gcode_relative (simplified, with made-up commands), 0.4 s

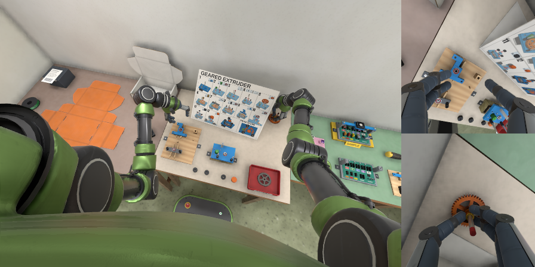R 714 -301 28, -4 -3 -100, -82 -57 5, 5, tips 0 -12 145, 12 10 146, -12 11 147. L 524 221 128, 11 -22 -97, 44 -87 24, 60, tips 0 39 145, 12 -38 146, -12 -38 147. Base. Head 13 63. Camera 96 14 861, 44 10 -89, 22 -98 0

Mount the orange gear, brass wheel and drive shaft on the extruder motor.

T1 G91 G1 X0.2 Y0.5 Z9.8 A0.0 B0.0 C0.0 S0.0
T2 G91 G1 X0.0 Y0.0 Z0.0 A0.0 B0.0 C0.0 S60.7
